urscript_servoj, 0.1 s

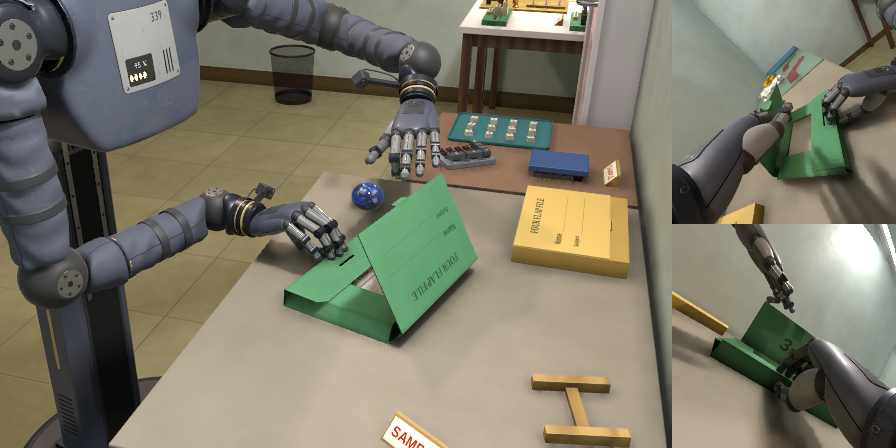R joints 5 3 -80 94 -84 -80 90, 375 100 784, 80 2 -60, 60 -3 80, 14, tips 15 37 122, 22 65 126, 4 68 126, -12 65 122, -27 58 109. L joints 18 68 -28 115 105 -48 -53, 444 221 880, 17 -26 -95, -29 91 -30, 7, tips 65 -95 80, 23 -79 105, 4 -154 102, -17 -145 97, -40 -123 85. Torso joints 653. Base. Camera 925 -851 1392, -44 78 -45, 87 50 0
servoj([0.0929, 0.0476, -1.3987, 1.6368, -1.4701, -1.4027, 1.5700]) # right
rq_move(217) # right
set_thumb([0.015, 0.037, 0.122]) # right
set_index([0.022, 0.065, 0.126]) # right
set_middle([0.004, 0.068, 0.126]) # right
set_ring([-0.012, 0.065, 0.122]) # right
set_little([-0.027, 0.058, 0.109]) # right
servoj([0.3167, 1.1914, -0.4914, 2.0118, 1.8352, -0.8424, -0.9334]) # left
rq_move(237) # left
set_thumb([0.065, -0.095, 0.080]) # left
set_index([0.023, -0.079, 0.105]) # left
set_middle([0.004, -0.154, 0.102]) # left
set_ring([-0.017, -0.145, 0.097]) # left
set_little([-0.040, -0.123, 0.085]) # left
set_torso([0.653])
set_base([0.000, 0.000, 0.0000])

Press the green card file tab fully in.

servoj([0.0915, 0.0525, -1.3901, 1.6239, -1.4433, -1.3952, 1.5804]) # right
rq_move(255) # right
set_thumb([0.015, 0.037, 0.123]) # right
set_index([0.021, 0.056, 0.124]) # right
set_middle([0.004, 0.060, 0.125]) # right
set_ring([-0.012, 0.062, 0.122]) # right
set_little([-0.027, 0.057, 0.109]) # right
servoj([0.2257, 1.1352, -0.4484, 1.8434, 1.9766, -0.8543, -1.1544]) # left
rq_move(238) # left
set_thumb([0.064, -0.095, 0.080]) # left
set_middle([0.004, -0.153, 0.102]) # left
